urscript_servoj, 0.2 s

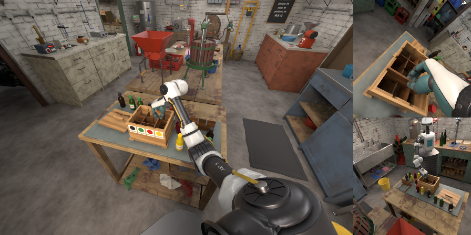R joints 41 20 88 41 -97 -31, 582 -290 168, 0 -1 -100, 77 63 -1, 0, tips 14 39 125, 24 54 125, 6 55 125, -10 42 56, -22 42 51. Torso joints 355. Base. Head -35 40. Camera 78 -52 663, 60 -43 -67, -57 -82 2
servoj([0.7122, 0.3421, 1.5436, 0.7227, -1.6961, -0.5479])
rq_move(254)
set_thumb([0.014, 0.039, 0.125])
set_index([0.024, 0.054, 0.125])
set_middle([0.006, 0.055, 0.125])
set_ring([-0.010, 0.042, 0.056])
set_little([-0.022, 0.042, 0.051])
set_torso([0.355])
set_base([0.000, 0.000, 0.0000])
set_head([-0.6028, 0.7064])

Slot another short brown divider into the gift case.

servoj([0.6623, 0.3298, 1.5090, 0.7072, -1.6213, -0.5893])
set_thumb([0.017, 0.051, 0.120])
set_index([0.023, 0.048, 0.124])
set_middle([0.006, 0.049, 0.122])
set_ring([-0.011, 0.042, 0.056])
set_little([-0.021, 0.041, 0.052])
